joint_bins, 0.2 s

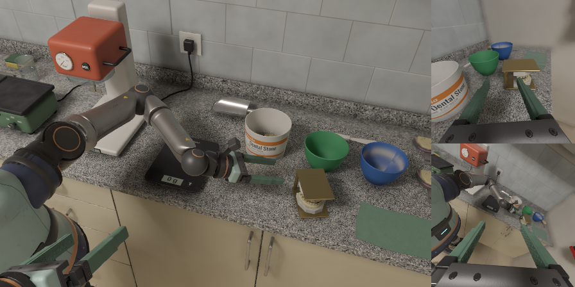R joints 89 34 -31 104 -60 84 -30, 343 -40 373, -2 89 -47, 92 20 35, 80. L joints 46 78 -57 121 6 -69 -93, 531 453 87, 83 46 -32, 48 -87 0, 61. Torso joints 281. Camera 602 -279 829, -23 71 -67, 95 31 0

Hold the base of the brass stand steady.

128 128 128 128 128 128 128 255 126 129 128 123 127 138 129 83 128
